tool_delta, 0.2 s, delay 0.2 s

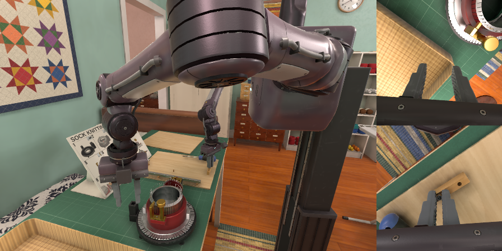R 119 519 899, 0 100 0, -72 0 -69, 8. L -156 343 415, 0 100 0, 97 0 26, 36. Base. Camera 560, 0 32 95, 100 0 0

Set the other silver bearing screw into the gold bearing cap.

R500500487500500500492 L500500500 B500500500
